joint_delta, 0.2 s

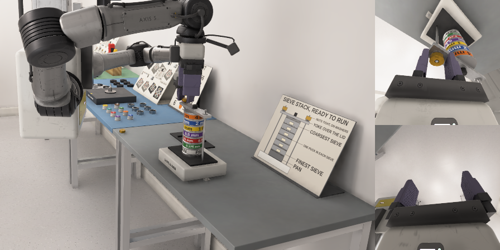R joints -1 123 18 100 125 -98 18, 386 -470 483, 0 0 -100, 0 -100 0, 94. L joints 92 54 -82 114 95 -98 107, 473 253 269, 0 0 -100, 72 -69 0, 36. Torso joints 345. Base. Camera 245 -1536 721, 13 95 -30, 99 -12 5

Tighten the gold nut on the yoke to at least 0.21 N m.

L498501501501499499671479
